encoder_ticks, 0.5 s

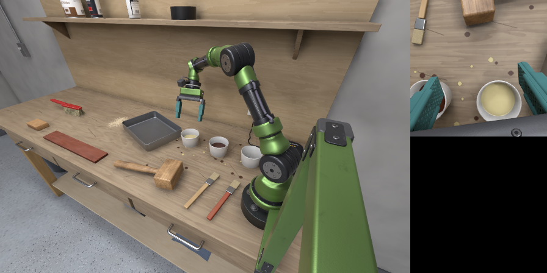R joints 20 33 -18 78 -8 112 3, 399 -156 187, -8 46 -88, 99 17 0, 94. Camera 20 422 564, 38 -73 -57, -89 -46 0
2271,2428,1841,2938,1959,3319,2077,94

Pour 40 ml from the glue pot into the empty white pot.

2397,2491,1778,2996,2199,3247,2177,94
